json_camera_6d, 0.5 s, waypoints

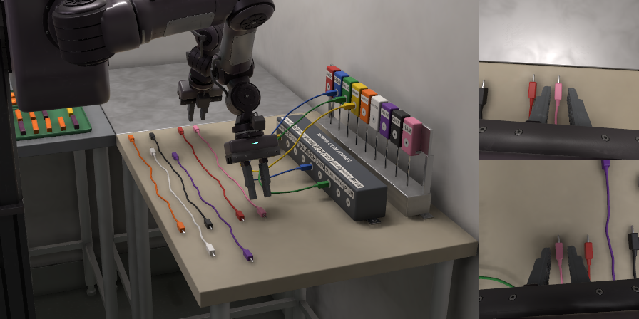R 44 72 1732, 18 98 -4, -93 15 -34, 23. L -117 -120 2171, -14 63 77, 96 -12 27, 23. Base. Camera 812, 0 -92 -40
{"right": {"position": [0.044, 0.072, 1.732], "rotation": [0.332, -0.101, -0.938, -0.927, 0.151, -0.344], "gripper": 0.023}, "left": {"position": [-0.117, -0.120, 2.171], "rotation": [-0.258, -0.770, 0.583, 0.956, -0.118, 0.267], "gripper": 0.023}, "base": [0.000, 0.000, 0.000]}

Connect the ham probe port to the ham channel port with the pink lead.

{"right": {"position": [0.046, 0.103, 1.741], "rotation": [0.313, -0.100, -0.945, -0.936, 0.137, -0.325], "gripper": 0.023}, "left": {"position": [-0.118, -0.093, 2.187], "rotation": [-0.277, -0.769, 0.576, 0.949, -0.125, 0.290], "gripper": 0.023}, "base": [0.000, 0.000, 0.000]}
